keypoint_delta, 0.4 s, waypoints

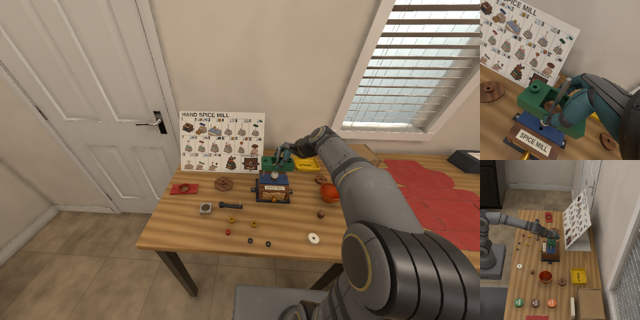R 148 396 482, -40 91 3, 7 -1 100, 50, tips 13 9 105, 20 71 105, 5 71 105. Base. Camera 571, 0 63 78, 100 0 0

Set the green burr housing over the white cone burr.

R500506501500498512497499482t503534491i499482498m500483496 B500500500
